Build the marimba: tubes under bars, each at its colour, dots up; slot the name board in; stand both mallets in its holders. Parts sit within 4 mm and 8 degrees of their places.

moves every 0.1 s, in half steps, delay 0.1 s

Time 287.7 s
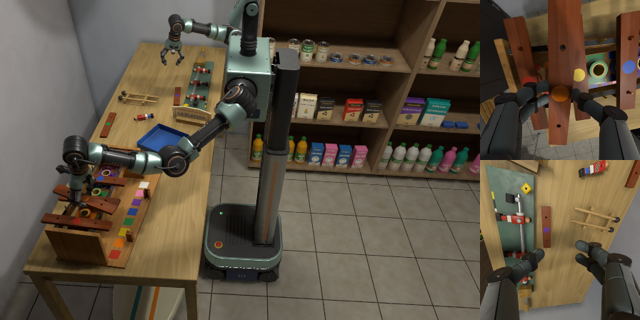C542 R420751718481598512403483484047t500467645i512531647m488532647e505717732 L377753470490599505527498596031t500525645i512477646m488477646e452723493

L491514495493478487500
L499520497
L503518499496496498500
hold
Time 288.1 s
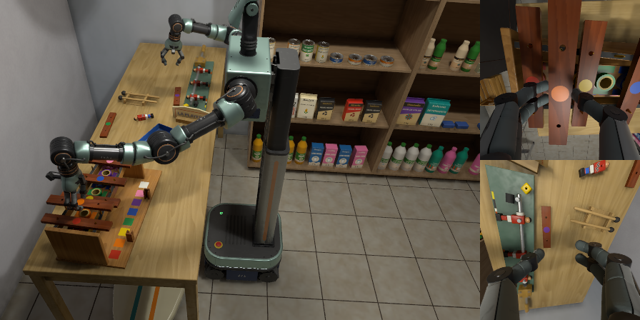C542 R420752718481598511403483484047t500467645i512531647m488532647e505717732 L374757469500600501511499599031t500525645i512477646m488477646e446715499

L503500499
hold
hold
hold
hold
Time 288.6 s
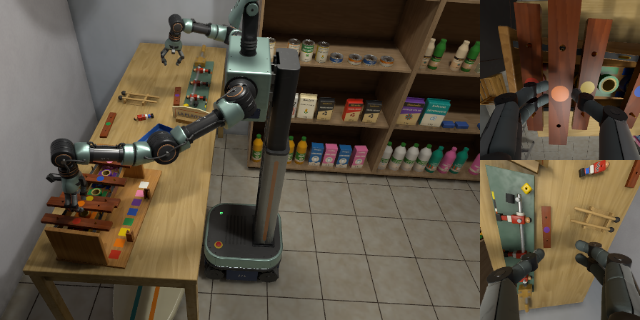C542 R420751718481598512403483484047t500467645i512531647m488532647e505717732 L373758469500600500511500599031t500525645i512477646m488477646e446716499

L504498500
L506498501
hold
hold
hold
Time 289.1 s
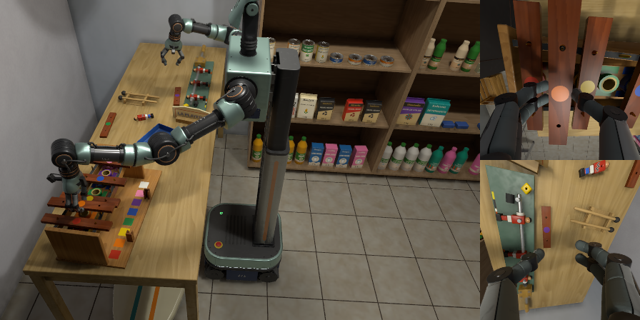C542 R420751718481598511403483484047t500467645i512531647m488532647e505717732 L374758469500600500511500599031t500525645i512477646m488477646e446716499

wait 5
L503504499500502500500
L503510499
L504516500500502500500
L504518500
L503518499
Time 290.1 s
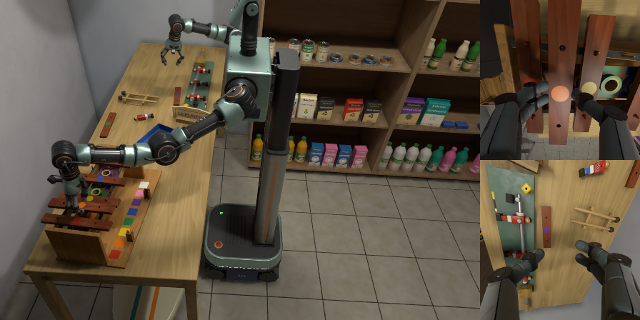C542 R420751718481598511403483484047t500467645i512531647m488532647e505717732 L374760469500600500512500599031t500525645i512477646m488477646e446717499

L504518500t500490497i500508498m500508498
L504512500t500497499i500503499m500503499
L502504501t500501500i500499500m500499500
L502498501t500502500i500498500m500498500
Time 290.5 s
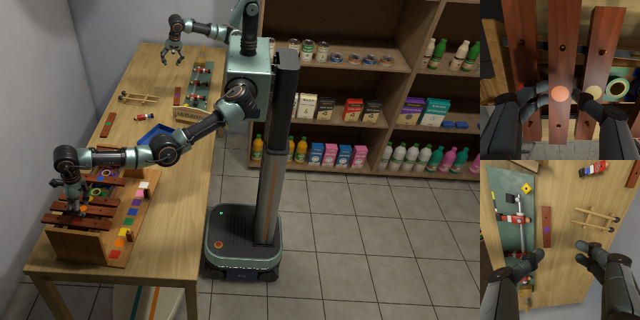C542 R420751718481598511403483484047t500467645i512531647m488532647e505717732 L374764469500600500512500599031t500525645i512477646m488477646e447719499

Li500498500m500498500
L504498500
hold
R504502502 L504496500m500499500
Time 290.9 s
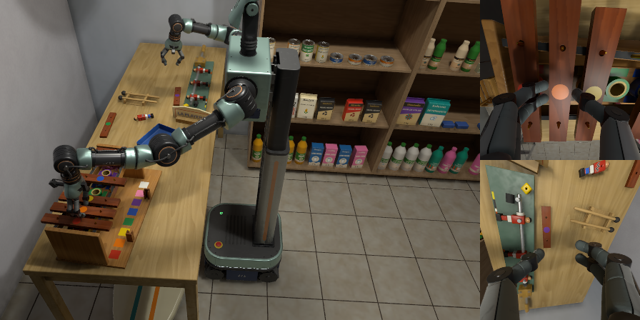C542 R420751718481598511403483484047t500467645i512531647m488532647e505717732 L374765469500600500512500599035t500527645i512474646m488475646e447719499

R502516508499500497500 L504480500501500503500t500501500
R505536516497502494500 L504458497t500504500i500496500m500495500
R505564530494504490500 L498436495496500507500t500505500i500495500
R505590541490504488500 L491420491492500514500
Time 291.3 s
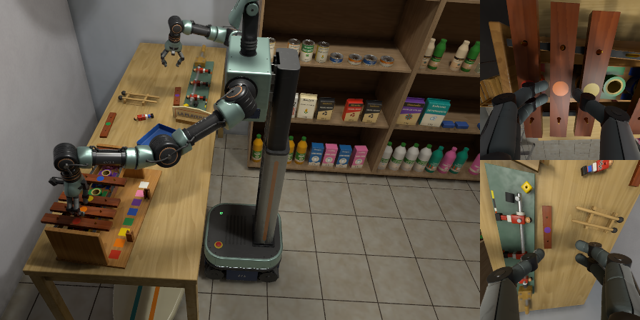C542 R420755720484598511402485484047t500467645i512531647m488532647e505719731 L374761468499600500512500599037t500528645i512474646m488473646e447718499

R506606548490506488500 L488416489490500519500
R508610549493506487500 L487420486489500521500
R509610548493506487500 L490442488491500518500
R506604544494508490500 L495464493496500512500
